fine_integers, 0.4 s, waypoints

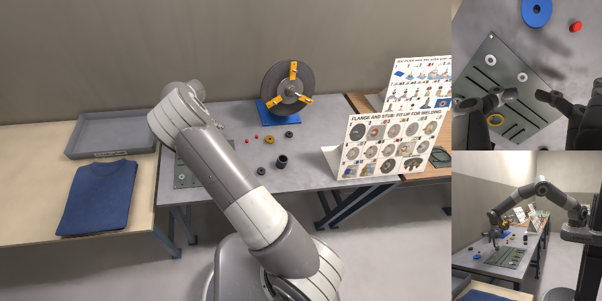R 642 280 920, 0 -1 -100, 74 -68 1, 29, tips 0 -27 158, 30 124 157, 0 25 160, -30 125 157. Base. Head 0 54. Camera 14 157 1694, 59 0 -81, 0 -100 0
64242,28025,92018,28669,12587,-54,2903,0,-2743,15815,3034,12439,15717,0,2490,15996,-3034,12451,15717,0,0,0,-10,9401

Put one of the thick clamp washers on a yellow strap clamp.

64058,29420,89747,28457,13242,2,2884,0,-2707,15823,3034,12440,15717,0,2448,16049,-3034,12469,15739,-4,0,-1,-8,9396
